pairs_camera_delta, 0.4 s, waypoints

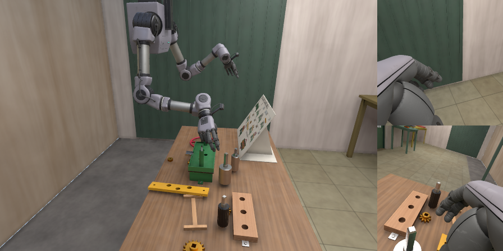R 124 88 997, 33 94 11, -22 19 -96, 65, tips 15 7 124, 24 87 125, 5 87 125, -11 40 66, -27 38 60. L 361 -382 1700, 51 79 34, -10 44 -89, 96, tips 15 12 123, 26 -105 124, 5 -106 125, -16 -106 122, -40 -102 103. Base. Camera 1429, 0 -93 -36

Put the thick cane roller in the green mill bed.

R: position x=+34 y=+90 z=+17 rotation rx=+0.0 ry=+0.5 rz=+0.3 grip=+1 thumb thumb_x=+0 thumb_y=+1 thumb_z=+0 index index_x=+0 index_y=-1 index_z=+1 middle middle_x=+0 middle_y=-1 middle_z=+0 ring ring_x=+0 ring_y=+0 ring_z=+0 little little_x=+0 little_y=+0 little_z=+0 | L: position x=+0 y=+0 z=+0 | base forward=+0 left=+0 turn_left=+0.0
